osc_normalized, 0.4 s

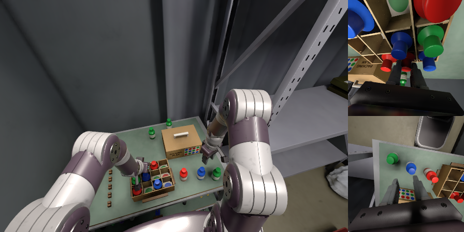R 365 -290 201, 0 0 -100, -36 93 0, 38. L 458 40 116, 48 -18 -86, 35 94 0, 26. Base. Camera 22 -21 882, 70 -18 -69, -25 -97 0

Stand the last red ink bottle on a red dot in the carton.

[0.002, 0.000, -0.001, 0.000, 0.000, 0.000, 0.20, -0.004, 0.003, 0.122, 0.036, 0.034, -0.055, 0.20, 0.000, 0.000, 0.000]
